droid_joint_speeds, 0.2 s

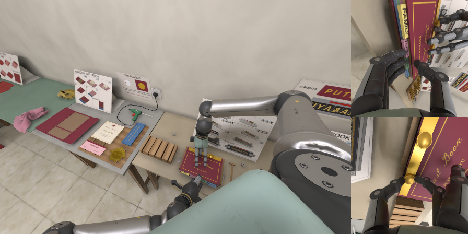R joints 69 64 -94 114 -73 -15 -17, 395 -322 78, -5 1 -100, -90 43 5, 18, tips 0 -18 144, 23 91 139, 0 18 146, -23 92 138. L joints 34 12 -112 108 27 -48 -147, 258 -231 67, 37 -72 -58, 26 -52 81, 16, tips 0 18 144, 23 -16 147, 0 -16 147, -23 -16 146. Torso joints 829. Base. Head -26 46. Camera 126 -37 757, 62 -30 -72, -44 -90 0

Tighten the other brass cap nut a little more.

[-0.03, 0.00, 0.03, -0.01, 0.01, 0.01, 0.32, 0.97, 0.000, 0.000, 0.000, 0.000, -0.015, 0.008, 0.000, 0.000, 0.000, 0.000, 0.000, 0.000, 0.00, 0.00, 0.00, 0.00, 0.00, 0.00, 0.00, 0.87, 0.000, 0.000, 0.000, 0.000, 0.000, 0.000, 0.000, 0.000, 0.000, 0.000, 0.000, 0.000, 0.000, 0.000, 0.000, 0.00, 0.00, 0.00]
